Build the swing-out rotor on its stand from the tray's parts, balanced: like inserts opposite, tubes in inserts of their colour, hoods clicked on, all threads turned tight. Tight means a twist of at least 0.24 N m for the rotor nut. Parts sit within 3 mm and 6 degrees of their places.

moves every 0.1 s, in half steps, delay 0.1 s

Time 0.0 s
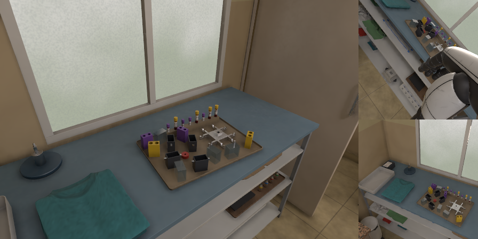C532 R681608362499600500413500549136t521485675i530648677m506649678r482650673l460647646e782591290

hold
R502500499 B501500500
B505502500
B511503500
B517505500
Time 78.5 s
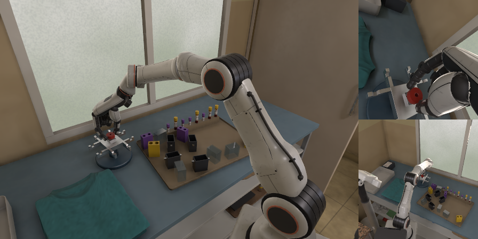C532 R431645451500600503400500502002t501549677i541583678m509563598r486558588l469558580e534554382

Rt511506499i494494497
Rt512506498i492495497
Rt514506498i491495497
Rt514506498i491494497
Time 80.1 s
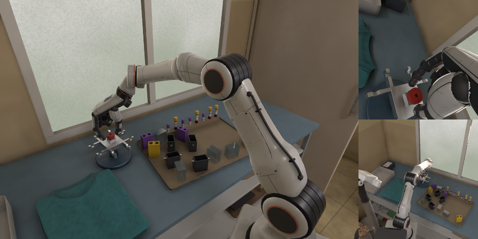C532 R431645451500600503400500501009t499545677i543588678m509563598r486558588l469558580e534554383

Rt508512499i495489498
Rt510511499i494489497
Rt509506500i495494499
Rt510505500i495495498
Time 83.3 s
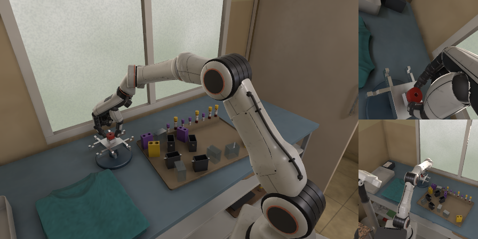C532 R431646451500600503400500501015t521541677i521592678m509563598r486558588l469558580e534554383

Rt500495500i500505500
Rt495497500i505503500
Rt487501500i513499500
Rt481507500i519493500
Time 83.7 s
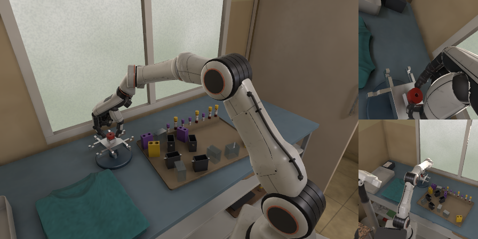C532 R431646451500600503400500501022t518536677i524596678m509563598r486558588l469558580e534554382

Rt482511500i517490500
Rt491511499i509490499
Rt501512499i499490498
Rt508512499i494489498
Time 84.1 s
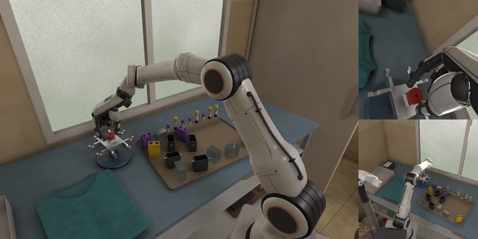C532 R431646451500600503400500501003t499549676i543584678m509563598r486558588l469558580e534554383

Rt511507500i494491498
Ri495494499
Rt511505500i495495498
Rt511505499i494495498
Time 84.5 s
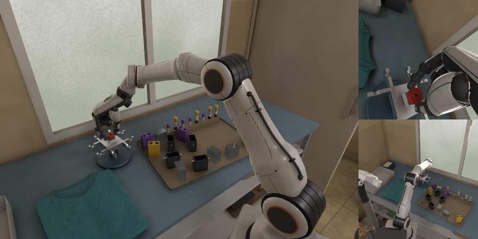C532 R431645451500600503400500501004t504548677i539584678m509563598r486558588l469558580e534554383

Rt512505498i492495497
Rt514506498i491495497
Rt514507497i491494497
Rt514508497i492493497
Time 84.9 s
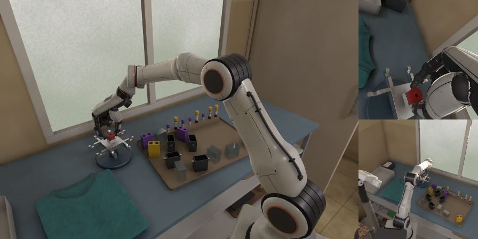C532 R431646451500600503400500501011t512543677i529589678m509563598r486558588l469558580e534554383

Rt513510497i494491497
Rt507499500i495502500
Rt504497500i498504500
Rt502495500i499506500
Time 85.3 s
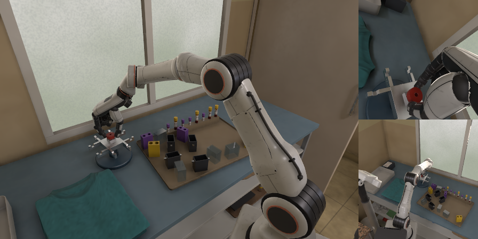C532 R431646451500600503400500501016t521540677i522593678m509563598r486558588l469558580e534554383

Rt498496500i502504500
Rt489499500i509501500
Rt482505500i517495500
Rt480510500i519491500
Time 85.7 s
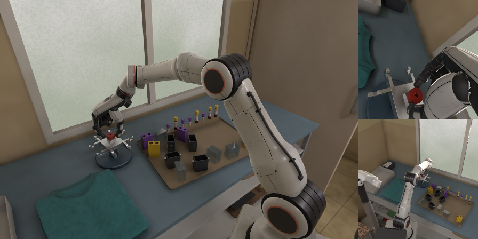C532 R431646451500600503400500501021t515537677i528596678m509563598r486558588l469558580e534554383

Rt487511500i512490500
Rt498511499i503490499
Rt506512499i495489498
Rt509511499i493489497
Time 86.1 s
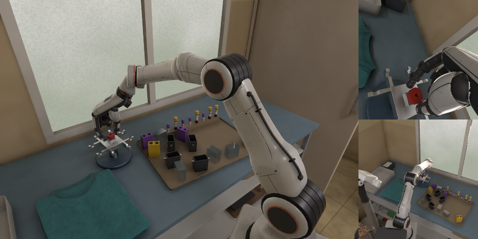C532 R431646451500600503400500501001t501550676i541583678m509563598r486558588l469558580e534554383

Rt510506500i495493498
Rt510505500i495494498
Rt511504499i494495498
Rt513504498i493496497
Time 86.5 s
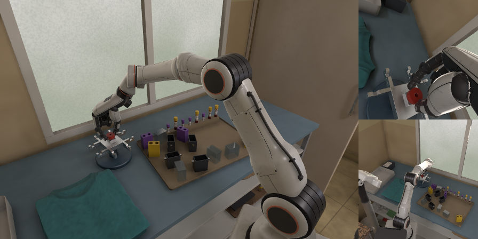C532 R431646451500600503400500501003t503549677i539584678m509563598r486558588l469558580e534554383

Rt514505498i492495497
Rt515506498i491494497
Rt515508498i491493498
Rt514510497i493492497
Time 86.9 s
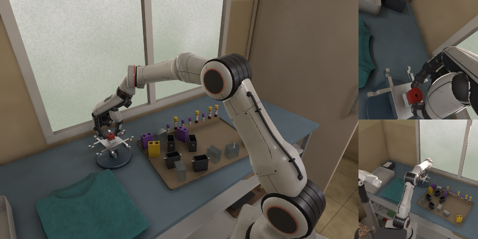C532 R431646451500600503400500501013t513541677i527590678m509563598r486558588l469558580e534554383

Rt512511497i495491497
Rt506499500i497502500
Rt503496500i498505500
Rt501496500i501505500
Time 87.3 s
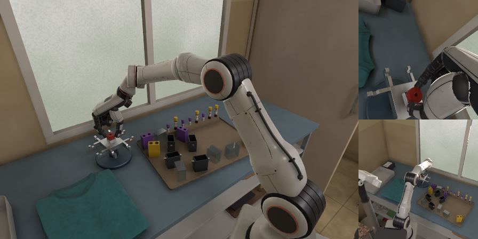C532 R431646451500600503400500502018t521539677i522594678m509563598r486558588l469558580e534554383

Rt494498500i507503500
Rt485503500i514498500
Rt480508500i519492500
Rt483510500i516490500
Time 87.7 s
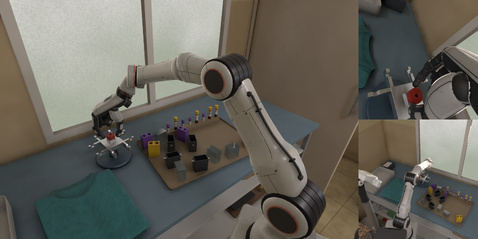C532 R431646451500600503400500501020t511538677i532595679m509563598r486558588l469558580e534554383

Rt493511499i507490499
Rt503511499i498489498
Rt509512499i493488497
Rt510507500i494492498
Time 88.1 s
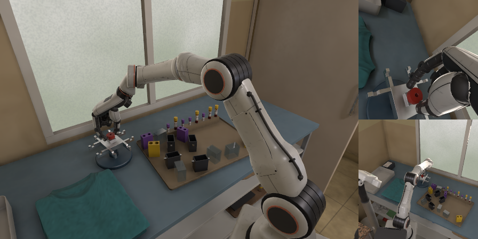C532 R431646451500600503400500501002t500549676i542583678m509563598r486558588l469558580e534554383

Rt510506500i494493498
Rt511506500i494494498
Rt512506499i493494498
Rt514506498i492495497
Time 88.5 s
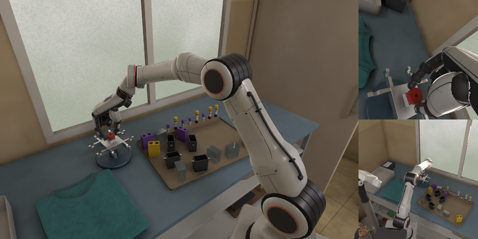C532 R431645451500600503400500501006t503547677i538585678m509563598r486558588l469558580e534554383

R503500499t515507498i491494497
Rt515508497i491493497
Rt513509497i492491497
Rt512510497i494490497
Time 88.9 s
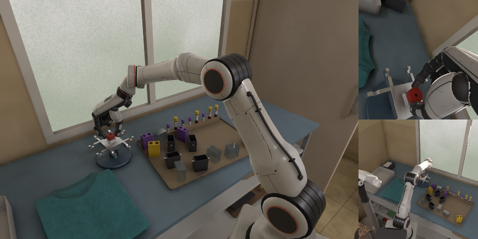C532 R431646451500600503400500501013t515542677i528591679m509563598r486558588l469558580e534554383

Rt505499500i495501500
Rt503496500i498504500
Rt501495500i500506500
Rt497496500i504504500
